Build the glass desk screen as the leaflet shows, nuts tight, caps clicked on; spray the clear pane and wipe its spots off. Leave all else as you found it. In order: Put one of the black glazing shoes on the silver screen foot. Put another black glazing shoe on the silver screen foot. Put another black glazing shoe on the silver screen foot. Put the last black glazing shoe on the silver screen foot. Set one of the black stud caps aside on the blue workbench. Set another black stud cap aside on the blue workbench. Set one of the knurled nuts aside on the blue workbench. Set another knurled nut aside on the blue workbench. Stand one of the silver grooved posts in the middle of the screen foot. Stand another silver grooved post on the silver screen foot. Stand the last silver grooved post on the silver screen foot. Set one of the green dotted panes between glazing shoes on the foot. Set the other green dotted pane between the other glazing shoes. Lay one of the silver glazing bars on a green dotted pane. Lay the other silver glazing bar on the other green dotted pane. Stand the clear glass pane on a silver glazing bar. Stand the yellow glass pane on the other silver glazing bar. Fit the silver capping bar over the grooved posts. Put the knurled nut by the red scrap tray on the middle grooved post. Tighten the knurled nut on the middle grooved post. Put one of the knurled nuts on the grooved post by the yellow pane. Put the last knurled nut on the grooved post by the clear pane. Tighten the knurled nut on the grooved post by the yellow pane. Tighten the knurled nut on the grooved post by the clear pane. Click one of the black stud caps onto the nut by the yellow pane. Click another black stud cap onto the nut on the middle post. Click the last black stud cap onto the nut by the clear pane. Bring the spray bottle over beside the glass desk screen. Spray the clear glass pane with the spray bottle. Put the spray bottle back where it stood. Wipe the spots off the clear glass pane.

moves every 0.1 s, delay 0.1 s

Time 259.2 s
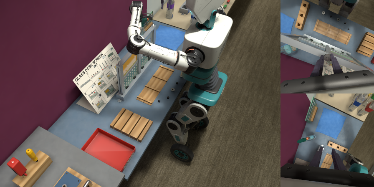C551 R544751661500600500597500475039e614709676 L493766582500600500482500402029e492708508

L500500500500554500500
L500500500500554500500e498507501
L500500500500554500500
L500500500500555500500e499504502
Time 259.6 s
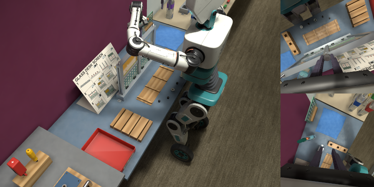C551 R544751661500600500597500475039e614709676 L493766582500600500416500446029e491712508

L500500500500543500500
L500500500500520500500
hold
hold
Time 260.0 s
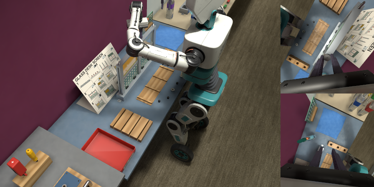C551 R544751661500600500597500475039e614709676 L493766582500600500402500481029e491713508

L500500500500500500510
hold
hold
hold
L500500500500496500500
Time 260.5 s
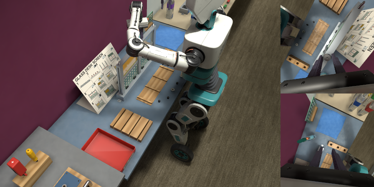C551 R544751661500600500597500475039e614709676 L493766582500600500402500481039e491713508

L500500500500478500500
L500500500500458500500
L500500500500449500500e502492499
L500500500500447500500
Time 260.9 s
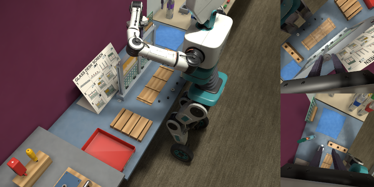C551 R544751661500600500597500475039e614709676 L493766582500600500424500435039e491711508

L500500500500447500500
L501500500500447500500e502493499
L500500500500447500500
L500500500500447500500e503491499
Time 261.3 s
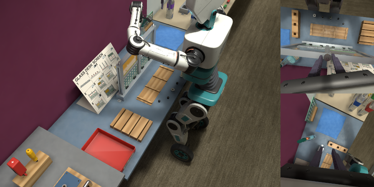C551 R544751661500600500597500475039e614709676 L493766582500600500485500401039e492709508

L500500500500446500500
L500499501500446500500e503492500
L500500500500447500500
L500500500500447500500e504490499
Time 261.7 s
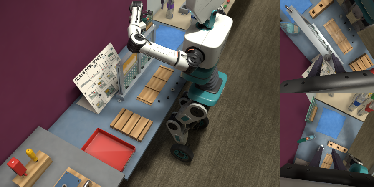C551 R544751661500600500597500475039e614709676 L493766582500600500569500427039e493705507

L500500500500447500500
L500500500500447500500e504490500
L500500500500447500500
L500500500500447499500e505490500
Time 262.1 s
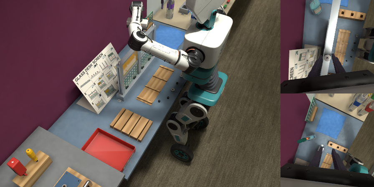C551 R544751661500600500597500475039e614708676 L493766582500600500600500499039e495700507

L500500500500447500500
L500499500500447500500
L500500500500447500500e506489500
L500500500500447500500
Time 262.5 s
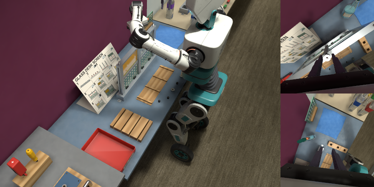C551 R544751661500600500597500475039e614709676 L493766582500600500570500572039e498696507

L501500500500447500500
L500500500500447500500e507488500
L500500500500447500500
L500499500500447500500e509487501
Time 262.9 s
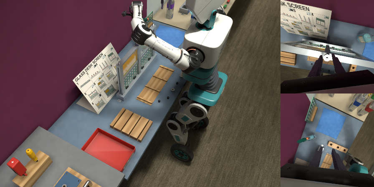C551 R544751661500600500597500475039e614708676 L494766582500600499497501600039e501691508

L500500500501447500500
L500500500501451500500
L500500500500469500500e506492502
hold
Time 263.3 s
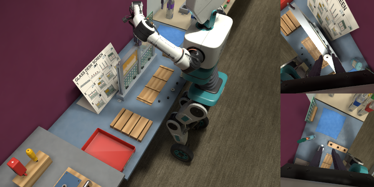C551 R544751661500600500597500475039e614709676 L493766582500600500436500577039e504687509

hold
L500500499500500500461
hold
L500500500
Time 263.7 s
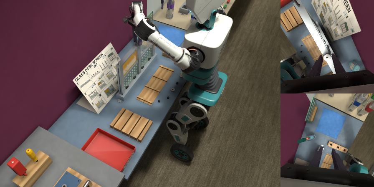C551 R544751661500600500597500475039e614709676 L494766582500600500435500576039e504686508

hold
hold
hold
L500500500500504500500
L500500500500523500500
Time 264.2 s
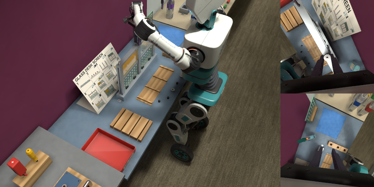C551 R544751661500600500597500475039e614709676 L494766582500600500435500576029e504687508

L500500500500543500500e492510498
L500500500500551500500
L500500500500553500500e492512498
L500500500500553500500
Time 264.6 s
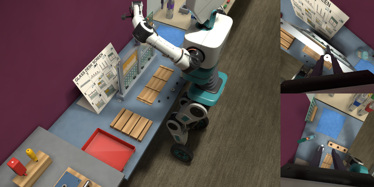C551 R544751661500600500597500475039e614708676 L494766582500600500482500598029e501690508

L500500501500553500500e493511499
L500500501500553500500
L500500501500553500500e494511500
L500500500500553500500
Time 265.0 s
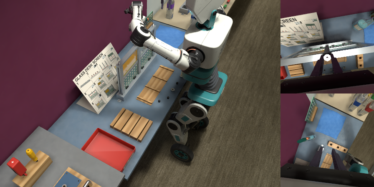C551 R544751661500600500597500475039e614709676 L493766582500600500566500575029e497697507

L500500500500553500500e495510500
L500500500500553500500
L500500500500554500500e496509500
L500500500500554500500
